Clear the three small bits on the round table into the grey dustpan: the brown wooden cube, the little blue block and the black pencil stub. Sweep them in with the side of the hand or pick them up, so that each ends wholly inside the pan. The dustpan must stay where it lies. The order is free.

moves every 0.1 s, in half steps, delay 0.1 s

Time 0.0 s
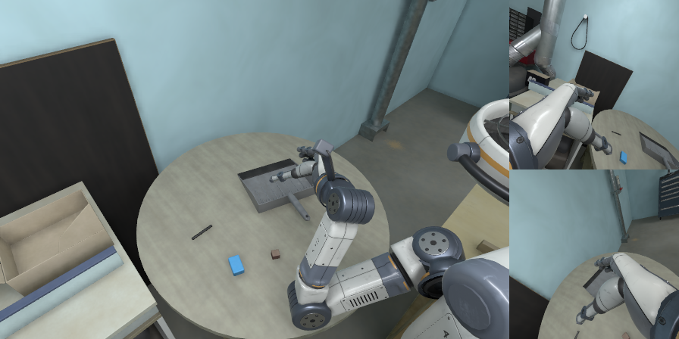C544 R519612373431550552560500580096t515488623i521606624m504606625r487607622l472604602e528654310 L462617267517539591593525472096t515512623i521394624m504394625r487393622l472396602e522654217

hold
R500494500 L500494500
R500480500e500480500 L500480500e500482500
R500464500e500464500 L500464500e500464500
R500454500e498454499 L500452500e500454500
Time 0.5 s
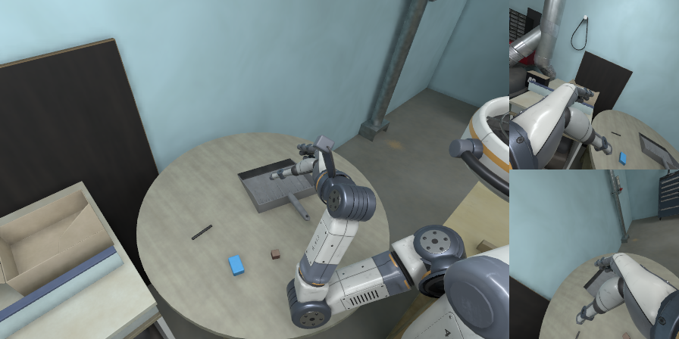C544 R519609373431551552560500580096t515488623i521606624m504606625r487607622l472604602e527652310 L462614267517539591593525472096t515512623i521394624m504394625r487393622l472396602e521652217

R500450500e496450501 L500450500e498452499
R500452500e498452501 L500452500e498454499
R500462500e502462501 L500462500e502460501
R500476500e509476498 L500476500e506472502
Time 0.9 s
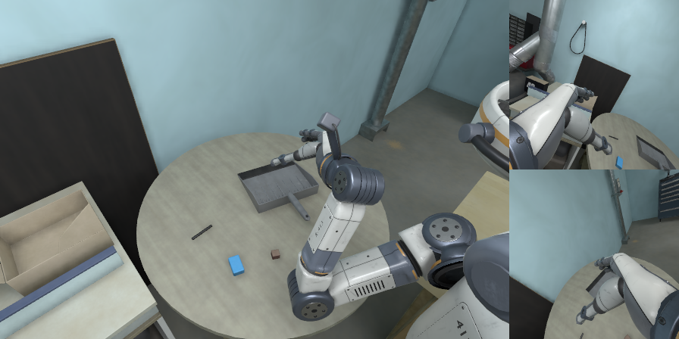C544 R519598373431551552560500580096t515488623i521606624m504606625r487607622l472604602e527639311 L462602267517539590593525472096t515512623i521394624m504394625r487393622l472396602e521640217

R500490500
hold
hold
hold
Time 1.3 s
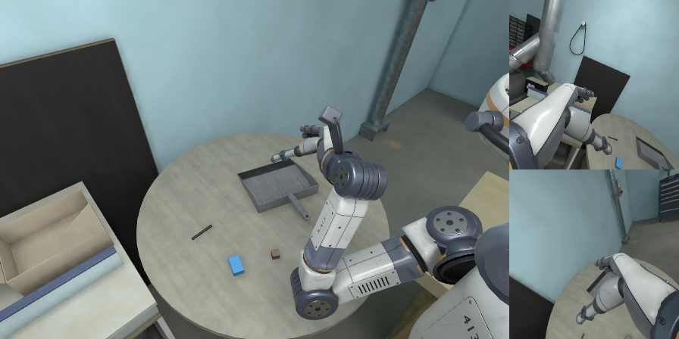C544 R519597373431551552560500580096t515488623i521606624m504606625r487607622l472604602e528638310 L462601267517539591593525472096t515512623i521394624m504394625r487393622l472396602e522639218

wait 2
Ri498500500m500487500r500495501
Ri496500500m500461491r500472499l501485506
Ri495500500m501443468r501440477l505454502
Rm502453453r502441452l507437478
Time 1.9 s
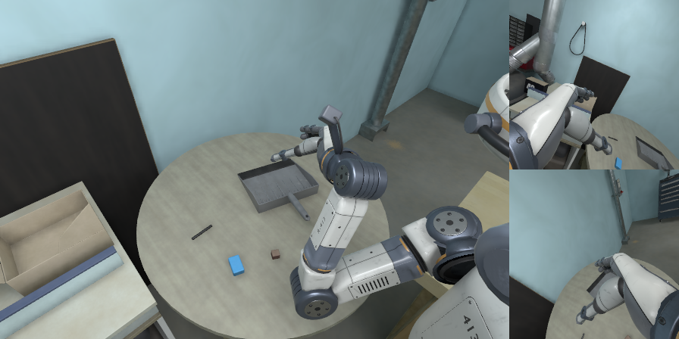C544 R519597373431551552560500580095t515488623i519606624m504591625r487598623l472602604e528638310 L462601267517539591593525472096t515512623i521394624m504394625r487393622l472396602e522639218

Ri498500500m502476459r505465447l506452454
Rr502491467l504480457
hold
Rr500501497l501500496
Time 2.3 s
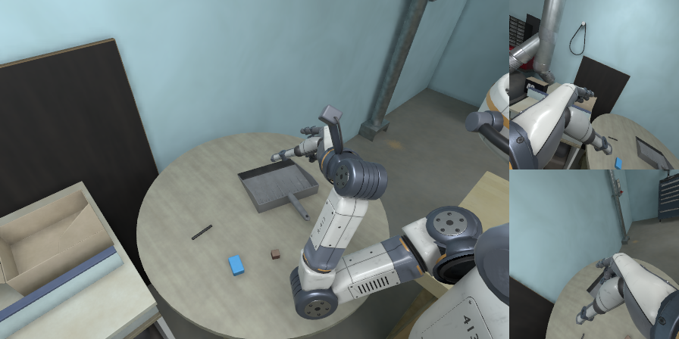C544 R519597373431551552560500580072t515488623i516605624m506544576r490540569l478538567e528638310 L462601267517539591593525472096t515512623i521394624m504394625r487393622l472396602e522639218

Rt500509501i499491501r500501498l501501497
R501498502t500512501i499489501e499500512
R503498503t500513501i500491501l500501498e497500518
Rt500505500i500494500
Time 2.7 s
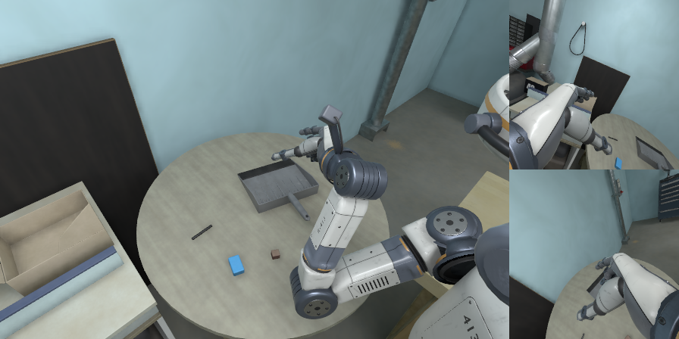C544 R519597373431551552560500580057t515497624i515596625m506543575r490541566l479539560e527638312 L462601267517539591593525472096t515512623i521394624m504394625r487393622l472396602e522639218

Rt500502500
R500500500t500508501i500490501m500500498r500500499l500500499
Rt500504500i500497500m500500499r500499500l500500499
Rt500501500i500501500l501500500
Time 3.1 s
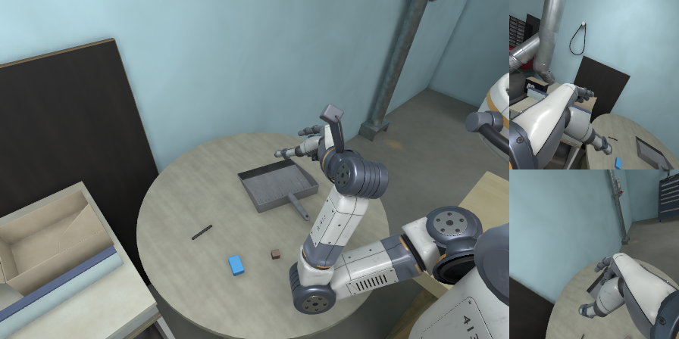C544 R519597373431550552560500580050t515502624i515590625m506543574r490541566l479539560e527638313 L462601267517539591593525472096t515512623i521394624m504394625r487393622l472396602e522639218

R503498503502502501500m500500501r500500501l500500501
R506496508503508503500i500502500
R513494514507514506500e505508504
R517492520510520507500e508514502
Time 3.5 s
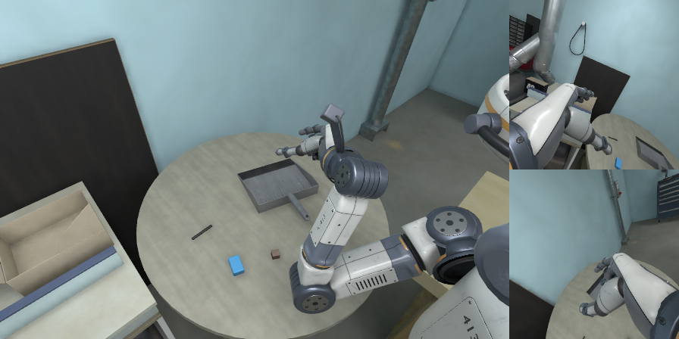C544 R520596374432549555562499578049t515504625i515591625m506543574r490540566l479539560e527639313 L462601267517539591593525472096t515512623i521394624m504394625r487393622l472396602e522639218

R525488522514524508500e509518505
R530484525518528509500e512522508
R534476527523532513500e514524508
R539470524531536515500e518530509
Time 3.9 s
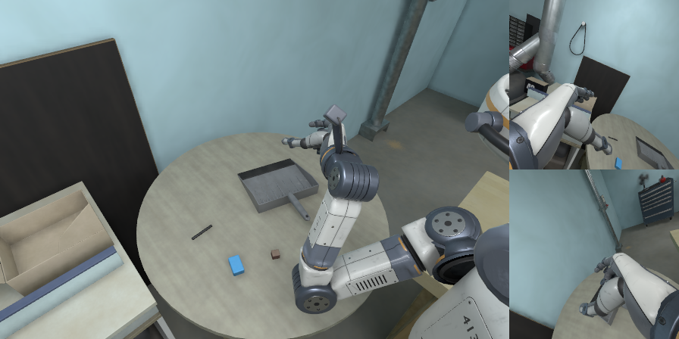C544 R525593379440539570575497566049t515503625i515590625m506543574r490540566l478539560e529642314 L462601267517539591593525472096t515512623i521394624m504394625r487393622l472396602e522639218

R541462518537536515500e522534511
R538454511546534513500e526534512
R532446503552530513500e530538513
R524440490561524512500e533538516
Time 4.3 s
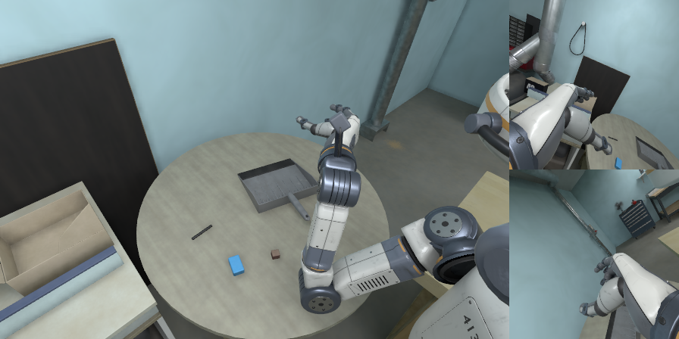C544 R534584384458511590590491543049t515503625i515590625m506543574r490540566l478539560e534649316 L462601267517539591593525472096t515512623i521394624m504394625r487393622l472396602e522638218

R511436476567516507500e537540517
R494434463572506502500e541540518
R475438451574496497500e543538517
R455448439574486490500e547538518
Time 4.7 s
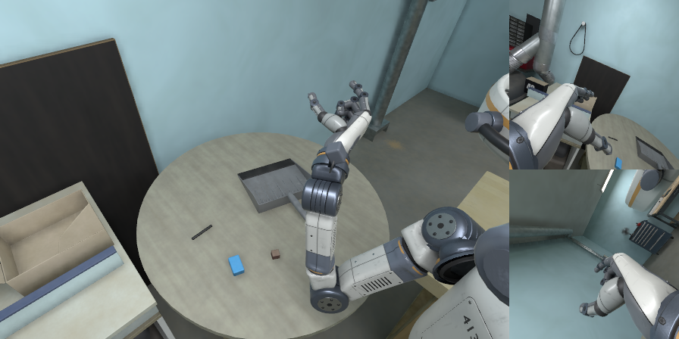C544 R537569380470464588595480525049t515503625i515590625m506543574r490540566l478539560e541657320 L462601267517539591593525472096t515512623i521394624m504394625r487393622l472396602e522639218

R433464430572474481500e551538519
R411484426569464470500e555536520
R395510426561456462500e558534521
R384538427549448452500e561530520
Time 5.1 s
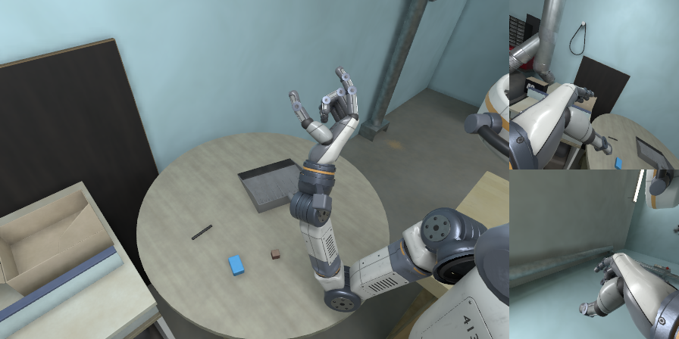C544 R520560361445430546583451525049t515503625i515590625m506543574r490540566l478539560e555666324 L462601267517539591593525472096t515512623i521394624m504394625r487393622l472396602e522639218

R380568434535444444500e561526520
R379598442523444436500e563524520
R388624455510446430500e563520520
R401646467497450424500e563516518
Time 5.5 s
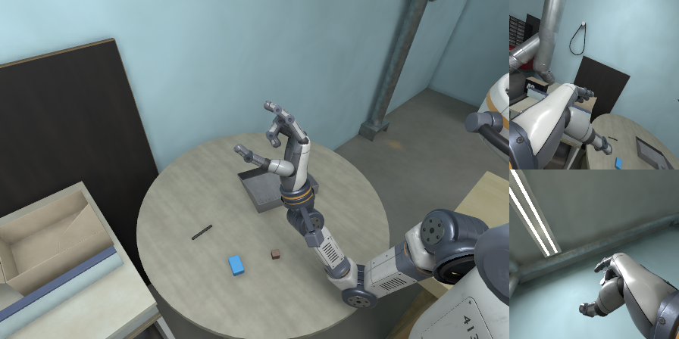C544 R496574347413450506548420534049t515503625i515590625m506543574r490540566l478539560e565670327 L462601267517539591593525472096t515512623i521394624m504394625r487393622l472396602e522639218

R420662481488460421500e561512518
R440672497477470420500e560508517
R462676508469480422500e558504517
R484672518466492425500e554502514
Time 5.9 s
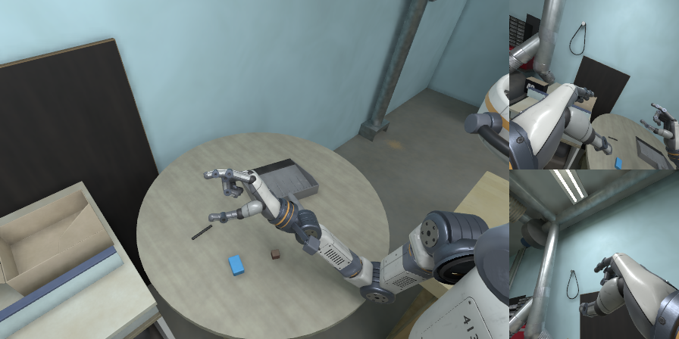C544 R478611341403504478485413548049t515503625i515590625m506543574r490540566l478539560e578673331 L462601267517539591593525472096t515512623i521394624m504394625r487393622l472396602e522639218

R502668528464502429500e550500513
R520656533465510436500e546498513
R533644537465516440500e542496512
R543628540470522447500e538494511
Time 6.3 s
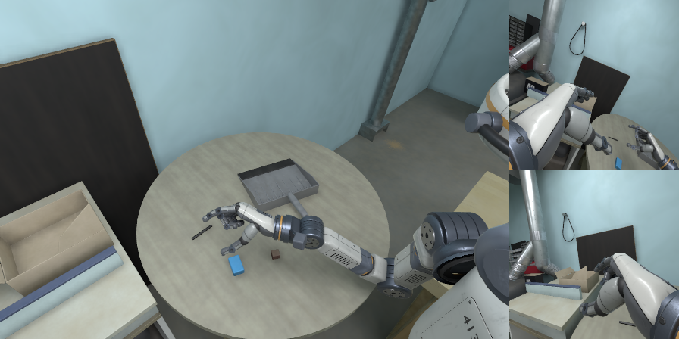C544 R478649346416546470447447567049t515503625i515590625m506543574r490540566l478539560e589673334 L462601267517539591593525472096t515512623i521394624m504394625r487393622l472396602e522639218

R549612539472526452500e535494510
R551596538476526460500e531494509
R552580536481526465500e527494508
R547564532488524471500e522494509
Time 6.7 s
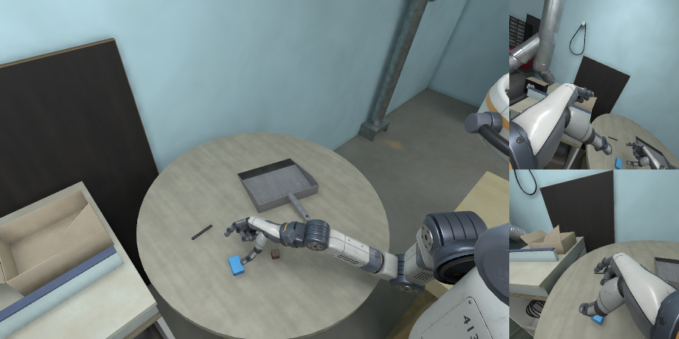C544 R489675355431567472448483584049t515503625i515590625m506543574r490540566l478539560e597672336 L462601267517539591593525472096t515512623i521394624m504394625r487393622l472396602e522639218

R540548526490522476500e517494507
R532536520492518483500e513496504
R523524513495512488500e510498503
R512514508498506493500e504500501
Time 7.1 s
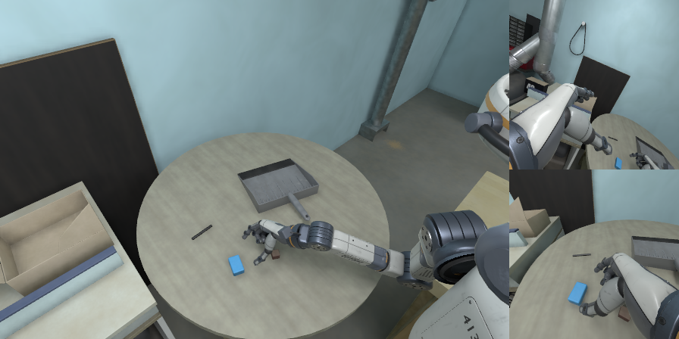C544 R499687361440577476462499593049t515503625i515590625m506543574r490540566l478539560e602671337 L462601267517539591593525472096t515512623i521394624m504394625r487393622l472396602e522639218

R503504503e502500501
hold
hold
R502500499
R505500497
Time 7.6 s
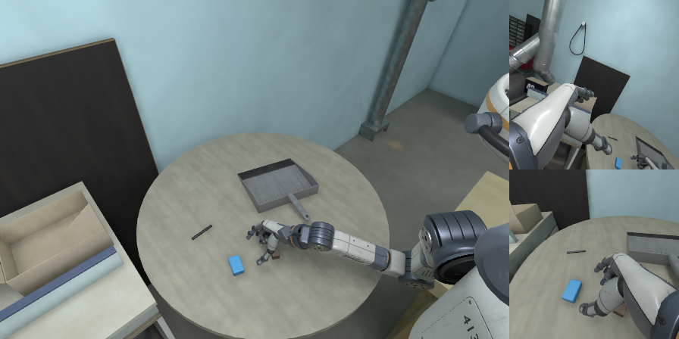C544 R500688362441578477464500593049t515503625i515590625m506543574r490540566l478539560e602671338 L462601267517539591593525472096t515512623i521394624m504394625r487393622l472396602e522639218

R504500499
hold
hold
hold
R483512493
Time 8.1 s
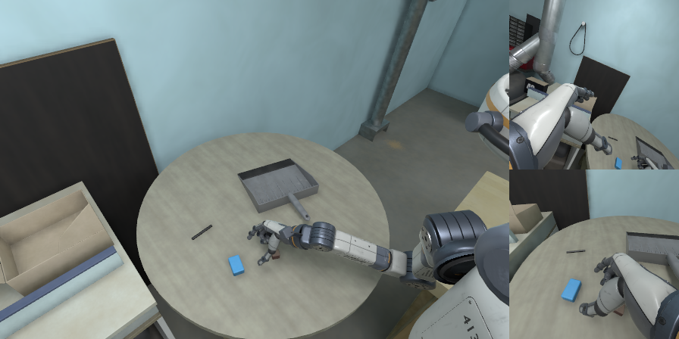C544 R501688362441578477464500593049t515503625i515590625m506543574r490540566l478539560e603670337 L462601267517539591593525472096t515512623i521394624m504394625r487393622l472396602e522639218

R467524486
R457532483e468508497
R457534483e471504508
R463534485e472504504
